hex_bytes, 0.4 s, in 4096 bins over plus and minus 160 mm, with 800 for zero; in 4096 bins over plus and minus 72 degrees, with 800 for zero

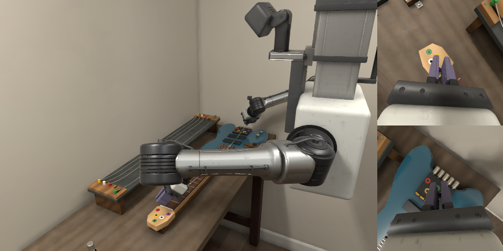R 320 625 1540, -18 74 65, 96 0 27, 9. L -120 624 818, -65 74 -15, -23 0 97, 9. Base. Camera 1619, -2 39 92, 100 4 0

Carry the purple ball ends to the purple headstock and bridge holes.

718860880800800800FFF7107A687F800800800FFF800800800
